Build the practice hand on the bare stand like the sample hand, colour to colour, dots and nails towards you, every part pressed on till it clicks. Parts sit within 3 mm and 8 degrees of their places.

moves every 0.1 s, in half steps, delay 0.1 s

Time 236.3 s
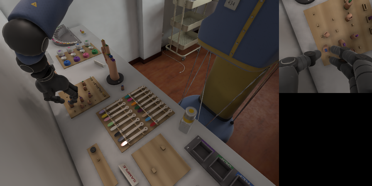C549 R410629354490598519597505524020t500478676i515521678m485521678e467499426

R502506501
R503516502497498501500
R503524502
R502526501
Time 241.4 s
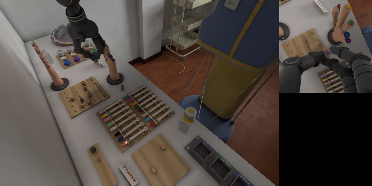C549 R447593390497597523599500512000t500489674i515518678m485498673e474464466

R559498553505508496500
R540510535503506495500t500526486i500469485
R522518518502504497500
R511512504
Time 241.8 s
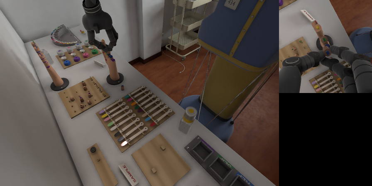C549 R459592401500597525600498507000t500489674i515518678m485498673e475462477

R505502499
hold
hold
R501498503496504500500
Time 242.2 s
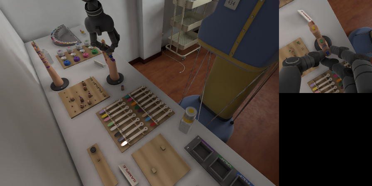C549 R460594401501597526600497506000t500489674i515518678m485498673e475463476

R500500504493508500500
R500502504495506501500
hold
R503500499
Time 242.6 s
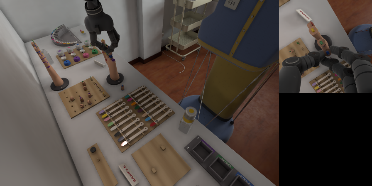C549 R460595402502597522600498502000t500489674i515518678m485498673e474465481

R503502499
R503506499500492500500
R504508500500488500500
R502512501500506500500e495508497
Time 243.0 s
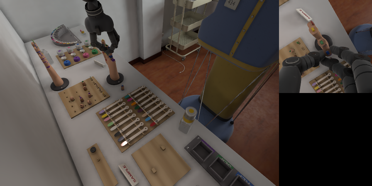C549 R459595402501598522600498504000t500489674i515518678m485498673e474465481

R501516503500520500500
R502518501500504500500
R503520502500482500500t500525487i500468485
R503520502500488500500t500528484i500472488
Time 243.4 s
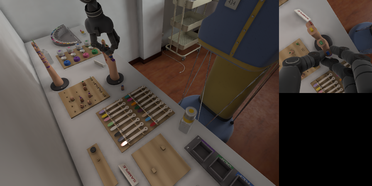C549 R459597402502597522600498500000t500489674i515518677m485498673e473466480

R502516501499506502500
hold
hold
hold
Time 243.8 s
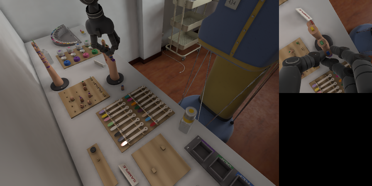C549 R459597402501597523600498502000t500490674i515519677m485498673e473466480

R502508501t500514493i500485495m500493496
R503500502t500499500i500499500m500499500
R506500501t500499500i500501500m500501500
R509498501500502500500t500498500i500502500m500502500
R509486501t500497500i500503500m500504500
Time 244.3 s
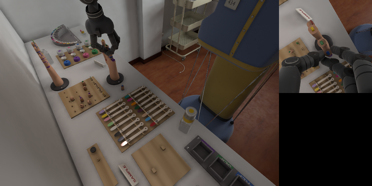C549 R459597402501597522600498503000t500488674i515521678m485499673e473466480

R507472500t500497500i500503500m500504500
R504456500i500501500e513478510
R503446499i500498500e518474508
R491444495t500498501i500496500m500511503e515476502
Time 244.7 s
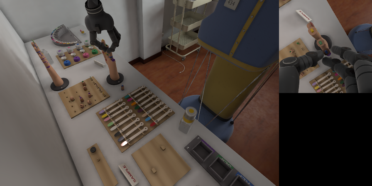C549 R460592402502597522600498502006t500484674i515523678m485503673e475463481

R475456488500500500500t500496501i500497500m500514504e508486493
R449494480496498500500t500496502m500513504e492510486
R433536475493496500500t500496501m500508502e477536484
R427558474491496499500m500505501e469548486
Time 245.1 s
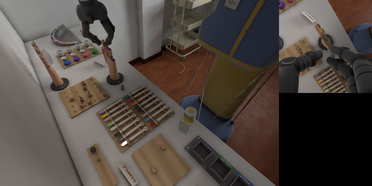C549 R454585400502598521600498502014t500481675i515520678m485515677e477460481

R429564475488496500500m500503501e467554490
R434566478487496502500e465556496
R436570479487496502500e463564500
R440572479488496500500e457586507
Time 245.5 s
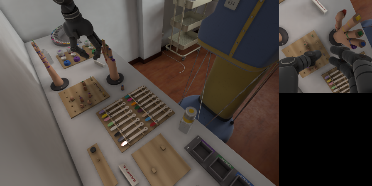C549 R438599394502599514600497506019t500479676i515520678m485520678e471470477

R443578479487496499500e456598512
R448582482486496501500e458604517
R455584486487496502500e465592512
R467582490490498501500e472584509
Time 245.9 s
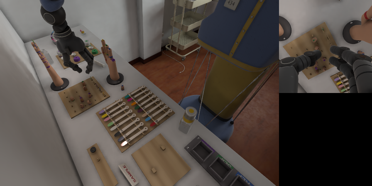C549 R425616389504600505600496509019t500478676i515520678m485520678e462489478

R480572491490498501500e474586513
R491554495e482568515
R498536499
R501516498497500501500
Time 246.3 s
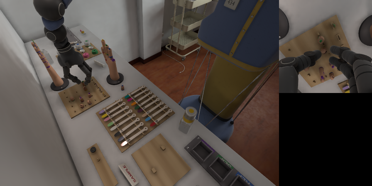C549 R419632387504600500599496511019t500478676i515520678m485520678e457504480

hold
R503496499
hold
R503498499
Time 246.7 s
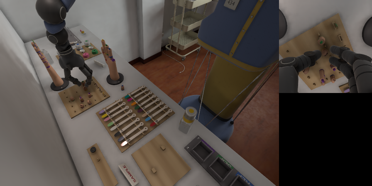C549 R419634387504600499599496511019t500478676i515520678m485520678e457506481

R503506499499498502500
R501514498
R503522499502498501500
R503524499
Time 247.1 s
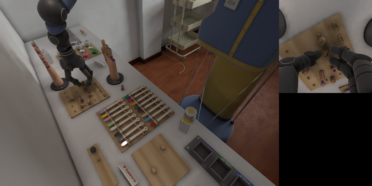C549 R419636387503600498599497512019t500478676i515520678m485520678e456507481

R503520499500500500500
R502510501
hold
hold
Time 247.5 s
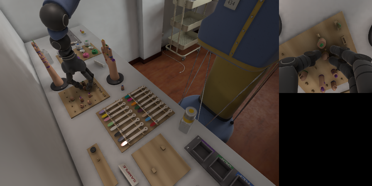C549 R419641387503600499599497512018t500478676i515520678m485519678e456510480

Rt500503500i500497500m500497500
Ri500496500m500496500
Rt500504500i500496500
R503498499t500504500i500496500m500496500
